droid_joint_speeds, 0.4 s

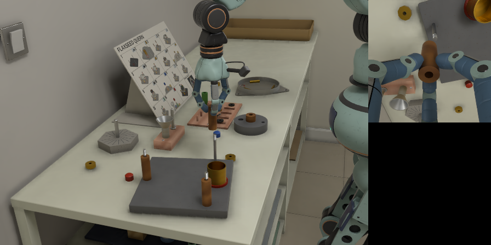R joints -37 31 99 -4 46 -16, 410 313 191, 0 0 -100, 57 82 0, 18, tips 0 -17 146, 14 8 146, -15 8 146. Torso joints 318. Base. Camera 88 1356 647, 33 -85 -41, -94 -34 -5

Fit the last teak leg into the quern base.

[-0.05, 0.05, 0.00, -0.01, -0.04, 0.06, 0.98, 0.000, 0.000, 0.000, 0.000, 0.000, 0.000, 0.000, 0.000, 0.000, 0.000, 0.000, 0.000, 0.000]
